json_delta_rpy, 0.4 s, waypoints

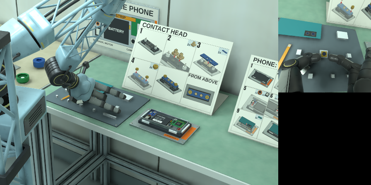R 620 -124 20, 63 -30 -72, -31 -94 13, 20, tips 0 -23 158, 30 124 157, 0 20 160, -30 125 157. Camera -920 -647 975, 85 19 -49, 24 -97 3

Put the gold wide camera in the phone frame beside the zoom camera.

{"arm": {"position": {"x": 1.0, "y": -1.1, "z": 11.0}, "rotation": {"roll": 0.7, "pitch": 7.6, "yaw": 7.4}, "grip": 0.10, "thumb": {"thumb_x": 0.0, "thumb_y": 4.0, "thumb_z": 0.0}, "index": {"index_x": 0.0, "index_y": 0.7, "index_z": -0.7}, "middle": {"middle_x": 0.0, "middle_y": -4.0, "middle_z": 0.0}, "ring": {"ring_x": 0.0, "ring_y": -0.6, "ring_z": 0.7}}}
